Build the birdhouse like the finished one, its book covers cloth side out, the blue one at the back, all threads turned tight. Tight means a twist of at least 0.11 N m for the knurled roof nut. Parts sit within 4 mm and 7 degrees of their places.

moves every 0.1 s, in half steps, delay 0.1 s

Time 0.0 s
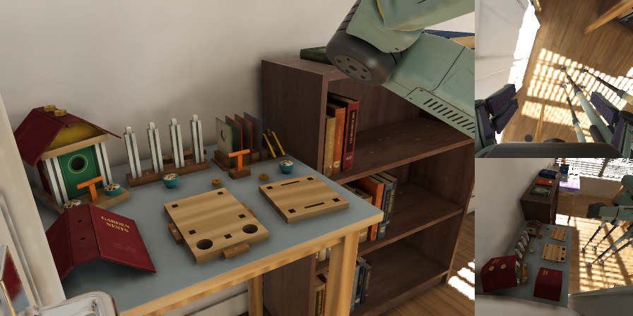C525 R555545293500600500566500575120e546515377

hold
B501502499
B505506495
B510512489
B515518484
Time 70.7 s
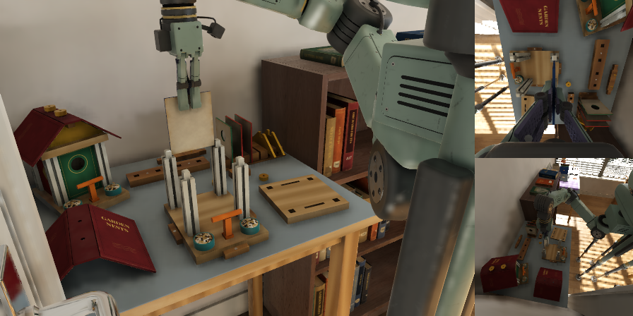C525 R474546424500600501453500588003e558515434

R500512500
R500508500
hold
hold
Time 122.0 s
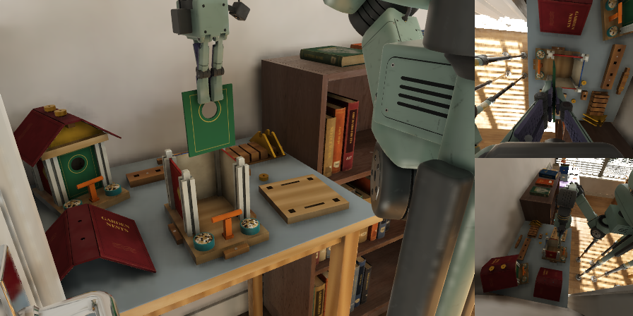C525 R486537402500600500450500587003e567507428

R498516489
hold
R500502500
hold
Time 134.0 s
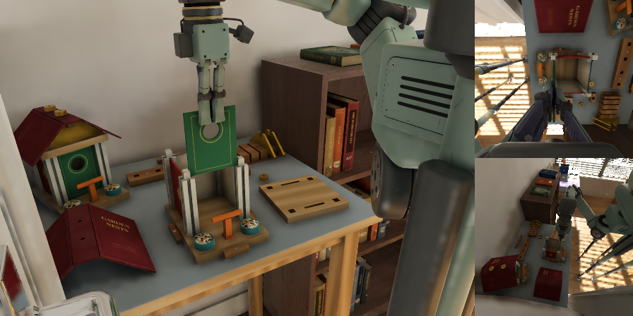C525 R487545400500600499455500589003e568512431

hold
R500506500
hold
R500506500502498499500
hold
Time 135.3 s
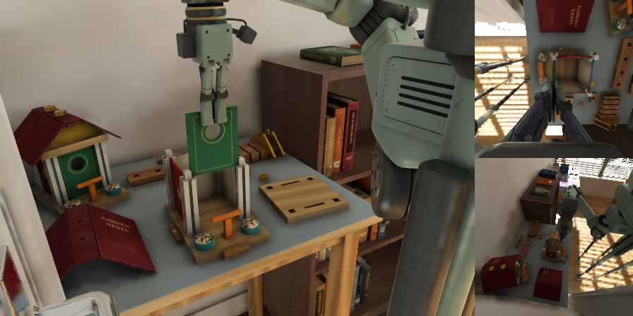C525 R488545399499600500454500589003e568512431

R499504498
R499504496
R497504497
hold
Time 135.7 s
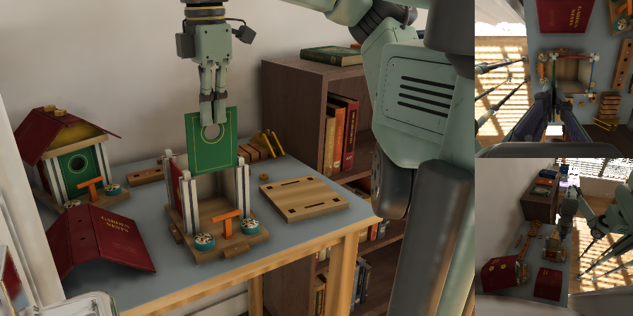C525 R487545399499600500455499589003e568511431

R499506498
R497504497
R496504498
R494504500
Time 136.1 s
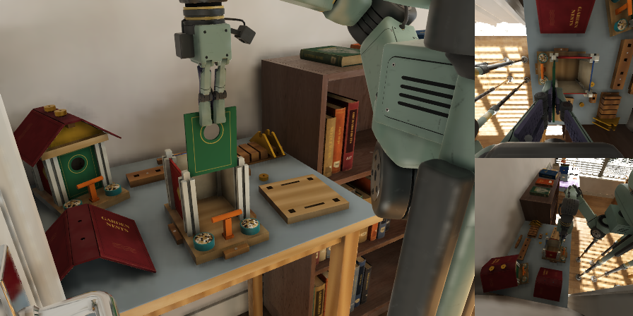C525 R487545399499600500455500589003e567511431

hold
R497504500
R497504503
hold
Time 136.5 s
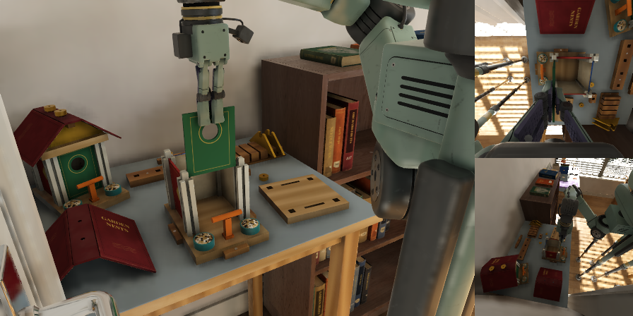C525 R486545399500600500455500589003e567511431

hold
R498504501
R497504503
hold
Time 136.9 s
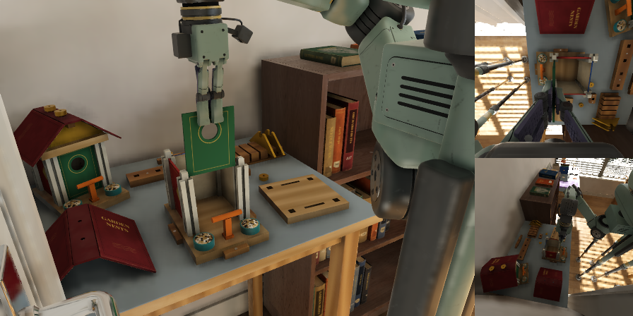C525 R486545399500600500454500589003e566511431

R500506503
R501506504
R501504504
hold
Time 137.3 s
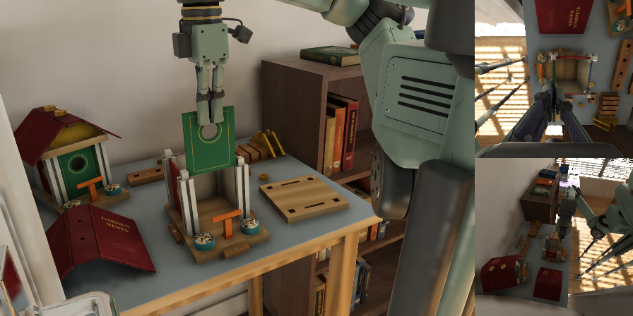C525 R486545400500600500454500589003e567512431

R501504502
hold
R501504502
R502504499
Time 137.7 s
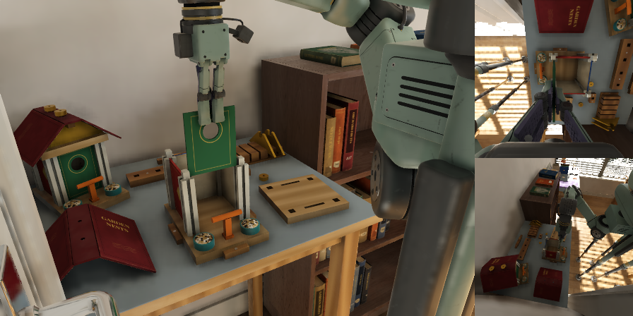C525 R487545400500600500455500589003e567512431

hold
R500506500
hold
hold
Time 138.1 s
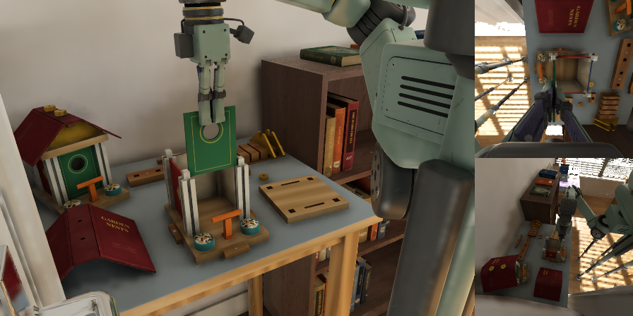C525 R487545400499600500454500589003e567512432

R500504500
hold
R502504499
R502504496
R502504496
hold
R500504497
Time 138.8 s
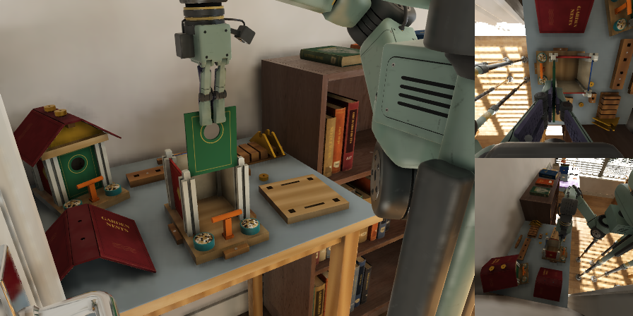C525 R487545400499600500455500589003e567512431

R497504497
R496504498
R497504500499504498500
R498506501
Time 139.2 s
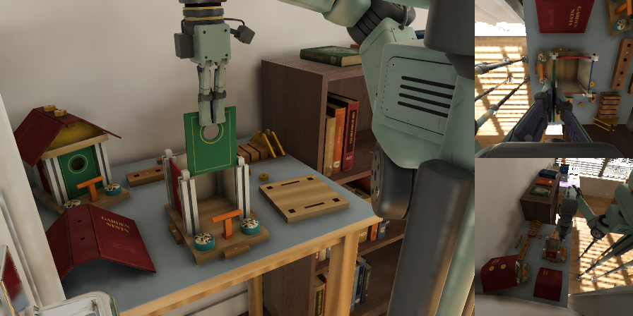C525 R487545399500600500455500589003e567512431

R498504501500500500500
R500504500502494499500
R499504498502494499500
R497504500
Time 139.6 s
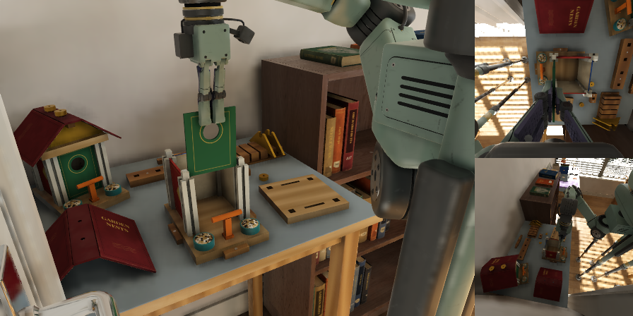C525 R487545400500600500454500589003e567512432

R497504500499504498500
R500504500499508498500
R500506500500504500500
R500504500500496500500
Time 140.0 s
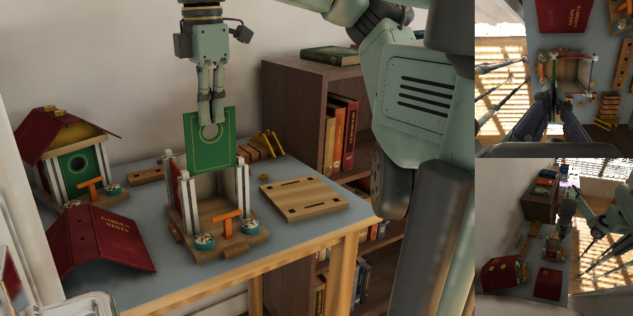C525 R487545400500600500456500590003e567512431

R500504500502492499500
R498504501502496499500
R500504500500504500500
R499504498499508498500
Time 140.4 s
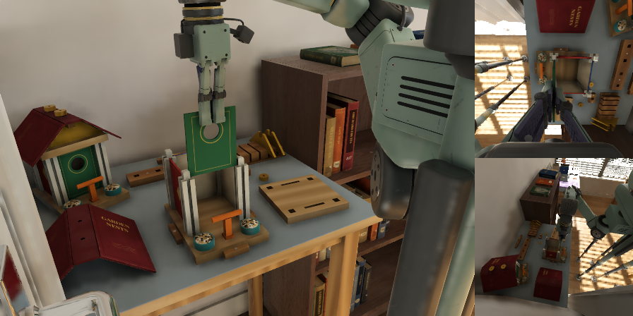C525 R487545400500600500453500588003e567512432

R500504497
R499504498502496499500
R499506498500492500500
R499504498
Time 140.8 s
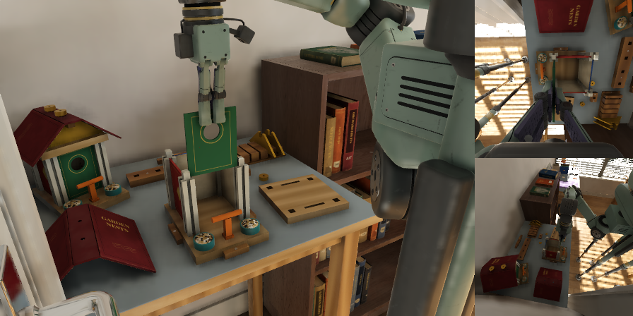C525 R487545399500600500455500590003e567512432

R499504498499502498500
R499504498500506497500
hold
R496504498500498500500
